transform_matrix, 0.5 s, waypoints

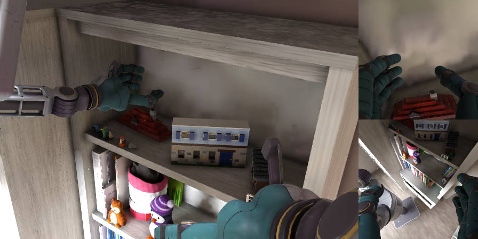R 389 -251 223, 30 69 -66, 89 -45 -7, 202, tips 0 -119 232, 37 116 235, 0 116 235, -37 116 235. L 658 518 197, 97 24 -10, 20 -95 -25, 91, tips 0 61 232, 37 -58 235, 0 -58 235, -37 -58 235. Camera 51 -554 639, 53 74 -43, 82 -57 3
right matrix: 0.341 0.891 0.300 0.389 0.565 -0.449 0.692 -0.251 0.751 -0.066 -0.657 0.223; gripper: 0.202; thumb: 0.000 -0.119 0.232; index: 0.037 0.116 0.235; middle: 0.000 0.116 0.235; ring: -0.037 0.116 0.235
left matrix: 0.155 0.205 0.966 0.658 -0.223 -0.946 0.236 0.518 0.962 -0.252 -0.101 0.197; gripper: 0.091; thumb: 0.000 0.061 0.232; index: 0.037 -0.058 0.235; middle: 0.000 -0.058 0.235; ring: -0.037 -0.058 0.235

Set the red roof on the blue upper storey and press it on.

right matrix: 0.340 0.891 0.301 0.388 0.565 -0.449 0.692 -0.252 0.752 -0.065 -0.656 0.223
left matrix: 0.208 0.190 0.959 0.658 -0.319 -0.914 0.250 0.528 0.925 -0.358 -0.130 0.097; gripper: 0.116; thumb: 0.000 0.074 0.232; index: 0.037 -0.071 0.235; middle: 0.000 -0.071 0.235; ring: -0.037 -0.071 0.235
